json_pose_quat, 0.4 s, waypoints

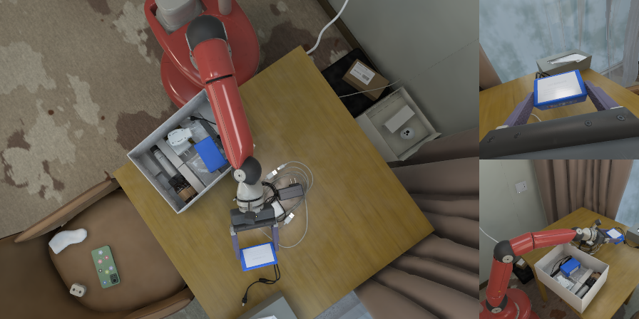R 722 -267 105, 85 -43 -32, -41 -90 12, 94. Camera 549 -211 1050, -6 5 -100, 57 82 1
{"arm": {"position": [0.722, -0.267, 0.105], "rotation": [0.171, 0.799, -0.139, 0.560], "gripper": 0.094}}

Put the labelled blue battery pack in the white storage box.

{"arm": {"position": [0.723, -0.268, 0.111], "rotation": [0.174, 0.796, -0.138, 0.564], "gripper": 0.085}}
